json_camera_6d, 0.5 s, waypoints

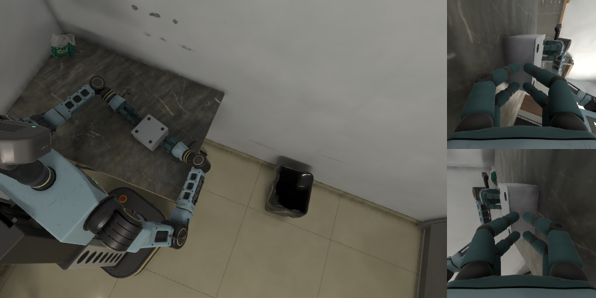R -263 -28 1303, -77 -40 49, 22 55 81, 5, tips 19 -11 131, 19 10 131, -19 10 131, -19 -10 131. L -409 -136 1333, 71 68 20, 37 -12 -92, 4, tips 18 11 131, 19 -10 131, -19 -10 131, -19 10 131. Base. Camera 2024, 8 -36 -93
{"right": {"position": [-0.263, -0.028, 1.303], "rotation": [0.594, -0.732, 0.334, 0.222, 0.548, 0.806], "gripper": 0.005, "thumb": [0.019, -0.011, 0.131], "index": [0.019, 0.010, 0.131], "middle": [-0.019, 0.010, 0.131], "ring": [-0.019, -0.010, 0.131]}, "left": {"position": [-0.409, -0.136, 1.333], "rotation": [0.603, -0.725, 0.333, 0.370, -0.116, -0.922], "gripper": 0.004, "thumb": [0.018, 0.011, 0.131], "index": [0.019, -0.010, 0.131], "middle": [-0.019, -0.010, 0.131], "ring": [-0.019, 0.010, 0.131]}, "base": [0.000, 0.000, 0.000]}

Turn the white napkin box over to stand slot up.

{"right": {"position": [-0.280, -0.035, 1.318], "rotation": [0.597, -0.730, 0.332, 0.233, 0.554, 0.799], "gripper": 0.005, "thumb": [0.019, -0.011, 0.132], "index": [0.019, 0.010, 0.131], "middle": [-0.019, 0.010, 0.131], "ring": [-0.019, -0.010, 0.131]}, "left": {"position": [-0.394, -0.120, 1.341], "rotation": [0.596, -0.731, 0.332, 0.379, -0.109, -0.919], "gripper": 0.005, "thumb": [0.018, 0.010, 0.131], "index": [0.019, -0.010, 0.131], "middle": [-0.019, -0.011, 0.131], "ring": [-0.019, 0.010, 0.131]}, "base": [0.000, 0.000, 0.000]}
